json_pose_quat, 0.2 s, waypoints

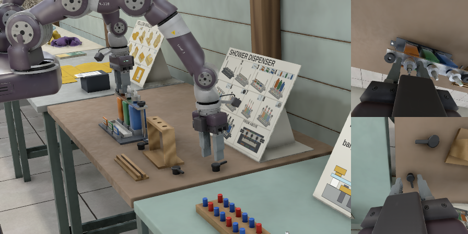R 479 -418 54, 3 0 -100, -28 96 -1, 42. L 412 163 139, 0 0 -100, 12 -99 0, 42. Base. Camera -170 -1814 615, 35 89 -28, 92 -38 -7
{"right": {"position": [0.479, -0.418, 0.054], "rotation": [0.012, -0.141, 0.990, -0.002], "gripper": 0.042}, "left": {"position": [0.412, 0.163, 0.139], "rotation": [0.002, -0.998, -0.060, -0.001], "gripper": 0.042}, "base": [0.000, 0.000, 0.000]}

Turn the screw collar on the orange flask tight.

{"left": {"rotation": [0.001, -0.998, -0.061, -0.001]}}
